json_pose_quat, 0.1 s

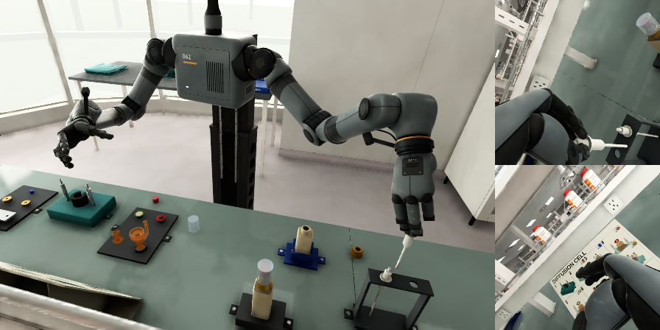R 582 -87 305, 19 97 -13, 98 -20 -6, 96, tips 17 -13 122, 29 106 124, 6 107 125, -18 107 121. L 517 707 292, 4 40 -92, -100 10 -1, 6, tips 17 -34 123, 24 -56 124, 6 -58 124, -13 -41 58. Camera 1027 576 669, -78 -34 -52, -41 91 3
{"right": {"position": [0.582, -0.087, 0.305], "rotation": [0.435, -0.594, -0.459, -0.498], "gripper": 0.096, "thumb": [0.017, -0.013, 0.122], "index": [0.029, 0.106, 0.124], "middle": [0.006, 0.107, 0.125], "ring": [-0.018, 0.107, 0.121]}, "left": {"position": [0.517, 0.707, 0.292], "rotation": [0.153, -0.659, 0.724, 0.135], "gripper": 0.006, "thumb": [0.017, -0.034, 0.123], "index": [0.024, -0.056, 0.124], "middle": [0.006, -0.058, 0.124], "ring": [-0.013, -0.041, 0.058]}}

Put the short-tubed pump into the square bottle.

{"right": {"position": [0.581, -0.087, 0.305]}, "left": {"position": [0.495, 0.655, 0.283], "rotation": [0.152, -0.619, 0.762, 0.115], "gripper": 0.000, "thumb": [0.018, -0.045, 0.119], "index": [0.024, -0.051, 0.122], "middle": [0.006, -0.052, 0.121], "ring": [-0.013, -0.042, 0.056]}}
